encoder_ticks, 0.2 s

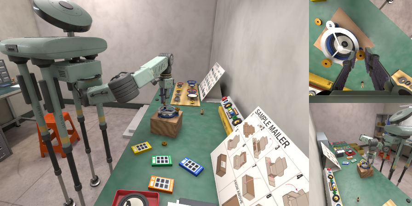R joints 22 108 -73 114 -67 97 -137, 553 259 159, 0 0 -100, -80 60 0, 24. Torso joints 609. Base. Camera 947 -542 533, -47 79 -40, 87 50 -2
2304,3272,1213,3343,1283,3153,484,24,609,0,0,2048

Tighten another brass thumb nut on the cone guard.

2314,3309,1193,3345,1307,3119,782,20,609,0,0,2048
